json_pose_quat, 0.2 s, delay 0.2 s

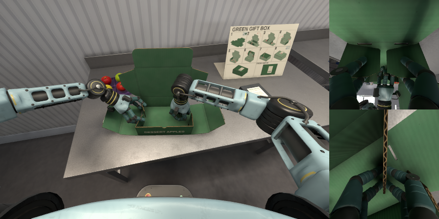R 474 -76 22, 5 -5 -100, -49 -87 2, 1, tips 19 -8 129, 19 9 130, -19 7 131, -19 -7 131. L 463 115 64, 1 -68 -73, 100 1 1, 70, tips 19 42 131, 19 -44 131, -19 -44 131, -19 42 131. Base. Head 0 54. Camera 122 0 561, 59 0 -81, 0 -100 0
{"right": {"position": [0.474, -0.076, 0.022], "rotation": [0.020, 0.967, -0.252, 0.032], "gripper": 0.001, "thumb": [0.019, -0.008, 0.129], "index": [0.019, 0.009, 0.130], "middle": [-0.019, 0.007, 0.131], "ring": [-0.019, -0.007, 0.131]}, "left": {"position": [0.463, 0.115, 0.064], "rotation": [0.262, 0.657, 0.659, -0.255], "gripper": 0.070, "thumb": [0.019, 0.042, 0.131], "index": [0.019, -0.044, 0.131], "middle": [-0.019, -0.044, 0.131], "ring": [-0.019, 0.042, 0.131]}, "base": [0.000, 0.000, 0.000], "head": [0.002, 0.943]}

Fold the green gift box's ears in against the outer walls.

{"right": {"position": [0.468, -0.077, 0.077], "rotation": [0.019, 0.975, -0.216, 0.045], "gripper": 0.018, "thumb": [0.019, -0.020, 0.130], "index": [0.019, 0.020, 0.130], "middle": [-0.019, 0.019, 0.131], "ring": [-0.019, -0.019, 0.131]}, "left": {"position": [0.463, 0.116, 0.055], "rotation": [0.255, 0.653, 0.662, -0.265], "gripper": 0.072, "thumb": [0.018, 0.045, 0.131], "middle": [-0.019, -0.043, 0.131], "ring": [-0.019, 0.047, 0.131]}}
